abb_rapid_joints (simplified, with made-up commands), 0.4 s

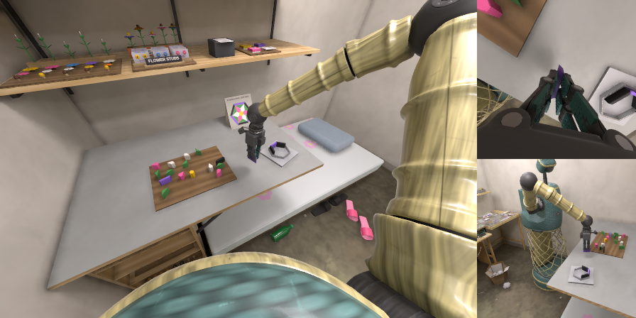R joints 132 30 30 110 -60 -49 14, 703 -196 104, 1 1 -100, 58 -81 0, 9. Torso joints 581. Base. Head -10 44. Camera 131 -16 654, 71 -13 -70, -18 -98 0
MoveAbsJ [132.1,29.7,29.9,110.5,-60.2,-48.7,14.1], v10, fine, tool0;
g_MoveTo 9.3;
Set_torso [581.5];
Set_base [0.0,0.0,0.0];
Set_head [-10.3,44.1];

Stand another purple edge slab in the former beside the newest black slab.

MoveAbsJ [131.6,38.4,29.1,106.1,-63.3,-54.2,-8.7], v300, fine, tool0;
g_MoveTo 6.6;
Set_torso [580.3];
